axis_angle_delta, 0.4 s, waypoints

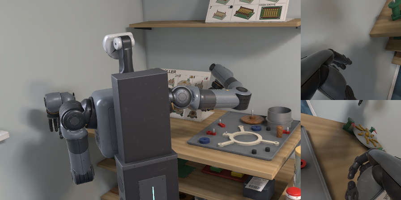R 391 -532 891, 0 1 -100, 36 93 1, 0, tips 17 37 108, 25 55 109, 6 44 75, -13 41 67. L 433 259 908, 0 0 -100, -100 0 0, 96, tips 17 13 122, 29 -106 123, 6 -107 125, -18 -107 121. Base. Camera -1263 365 1530, 91 -31 -29, -35 -94 -7

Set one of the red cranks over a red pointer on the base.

right position: -3.0 -6.4 -2.8; rotation: -0.06 0.05 1.00 6.3; gripper: 0.1; thumb: 0.0 0.0 0.0; index: 0.0 0.0 0.0; middle: 0.0 0.0 0.0; ring: 0.0 0.0 0.0
left position: 0.0 0.0 0.0
base: 0.0 0.0 0.0
